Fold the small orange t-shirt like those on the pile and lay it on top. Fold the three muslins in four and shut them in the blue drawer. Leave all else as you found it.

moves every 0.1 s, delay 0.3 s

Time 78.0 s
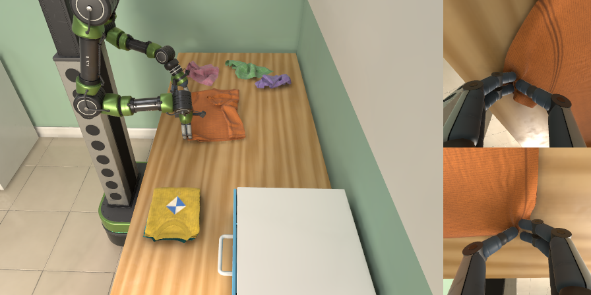C542 R463744535501600500503500400000t500494638i512509642m488509642e378682513 L450744605500600500584500445000t500505637i512491641m488490642e358668646

R500500504t500507498i500491497m500494499 L503500498t500493498i500509498m500508498
R500500504t500510496i500489496m500491497 L503500498t500491496i500511496m500509497
R500500504t500510495i500488495 L503500498t500490495i500511495m500510496
R500500503t500511495i500487495m500492497 L503500498t500489495i500512495m500510496
R500500503m500492497 L502500498
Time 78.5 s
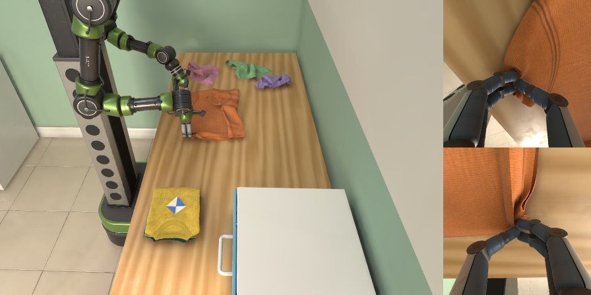C542 R463744536501600500503500400000t500496640i512508644m488506643e378682512 L452744604501600500584500445000t500505640i512492644m488492643e359669646

R500500503 L502500498m500510496
Rt500511494i500486494m500491496 L502500498t500488495m500511496
Rt500512494 Lt500488494
R500500501 Li500513494
Lt500488494m500512495
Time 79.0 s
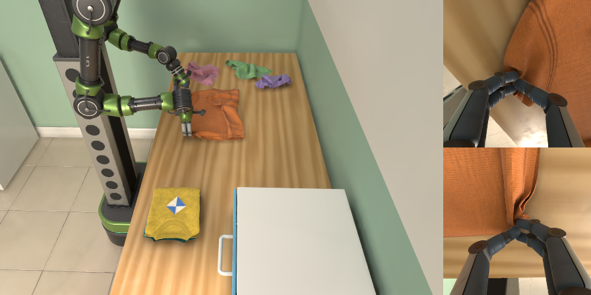C542 R463744538501600500503500400000t500497640i512508645m488503643e378682512 L453744603500600500584500445000t500505640i512493644m488493644e361669646

Ri500485494
Rm500491496
hold
Ri500485493 Lt500487494i500514494
Rt500513494
Rt500513493m500490495
Lt500487493m500513494
Ri500484493
hold
Rt500513493
Ri500484492
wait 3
R500499500500500501500 L501498500500500501500
R501497500500500502500 L502496500500500502500
R503495500500500503500 L505491500500500503500
R505492500500501505500 L507486500500500505500
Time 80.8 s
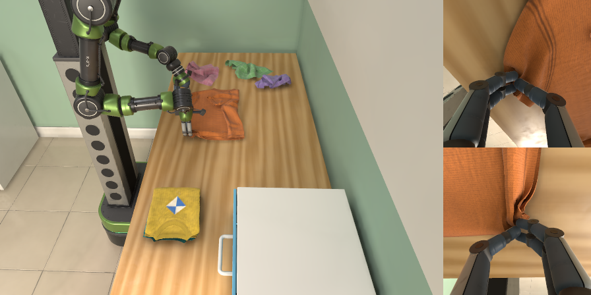C542 R463744538501600500503500400000t500497641i512507646m488502643e378682512 L453744603500600500584500445000t500504641i512493645m488493644e361670646

R507490500500501506500 L510481499500500507500
R508488500500501507500 L513479499500500508500
R510487500500501508500 L516478499500500509500i500514493
R511487500500501508500 L517478499500500509500
R512487500500501508500 L518479499501500509500
